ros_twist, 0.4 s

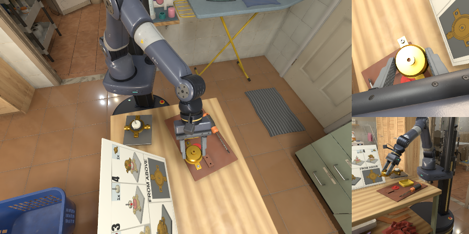R 582 410 983, 56 12 -82, 22 -97 0, 57. Base. Camera 774 362 1507, -53 -3 -84, -7 100 0

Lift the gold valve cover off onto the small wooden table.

twist: {linear: {x: 0.231, y: 0.011, z: -0.032}, angular: {x: 0.00, y: 0.00, z: 0.20}}
gripper: {position: 0.050}
cmd_vel: {linear: {x: 0.000, y: 0.000}, angular: {z: 0.000}}
